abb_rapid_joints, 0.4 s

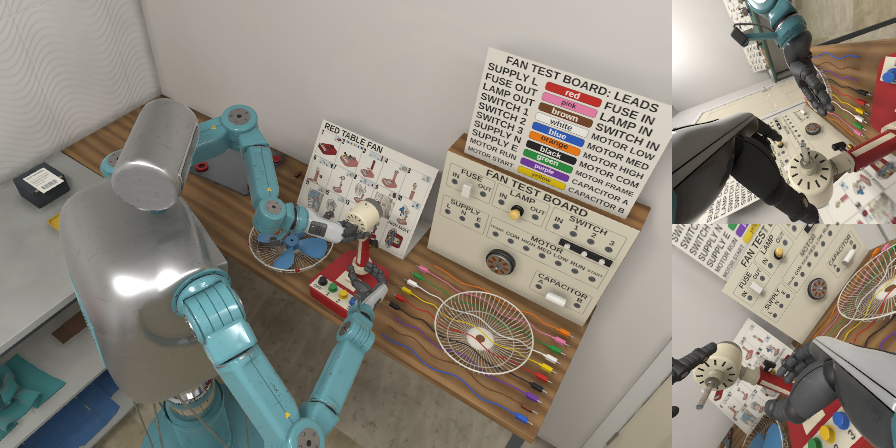R joints 9 46 -24 113 80 -17 67, 479 -146 188, 20 98 0, 93 -19 -31, 37, tips 14 21 124, 21 73 125, 4 72 126. L joints 100 4 -102 115 18 -84 27, 481 -79 294, 87 27 -42, -30 95 -1, 71, tips 15 12 123, 15 -104 124, 6 -44 76. Torso joints 349. Base. Camera -113 -853 1281, 41 57 -71, 83 -56 2
T_ROB_R: MoveAbsJ [8.9,46.3,-24.0,112.9,79.9,-17.0,67.1], vmax, fine, tool0;
T_ROB_R: g_MoveTo 36.6;
T_ROB_R: Set_thumb [14.5,20.8,124.3];
T_ROB_R: Set_index [21.3,72.5,125.4];
T_ROB_R: Set_middle [4.2,72.4,125.6];
T_ROB_L: MoveAbsJ [100.4,4.3,-101.8,115.4,18.2,-84.2,27.2], vmax, fine, tool0;
T_ROB_L: g_MoveTo 71.1;
T_ROB_L: Set_thumb [15.3,12.0,122.8];
T_ROB_L: Set_index [15.4,-104.2,124.2];
T_ROB_L: Set_middle [6.1,-44.0,76.0];
Set_torso [349.4];
Set_base [0.0,0.0,0.0];

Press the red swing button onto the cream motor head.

T_ROB_R: MoveAbsJ [8.9,46.2,-23.9,113.0,79.6,-17.0,67.4], vmax, fine, tool0;
T_ROB_R: g_MoveTo 37.1;
T_ROB_R: Set_thumb [14.9,20.6,125.0];
T_ROB_R: Set_index [21.3,72.4,125.4];
T_ROB_R: Set_middle [3.8,72.3,125.8];
T_ROB_L: MoveAbsJ [100.6,6.1,-99.4,117.2,20.1,-85.3,28.2], vmax, fine, tool0;
T_ROB_L: g_MoveTo 60.7;
T_ROB_L: Set_thumb [15.3,2.0,123.8];
T_ROB_L: Set_index [15.4,-99.2,125.2];
T_ROB_L: Set_middle [6.6,-43.2,74.8];
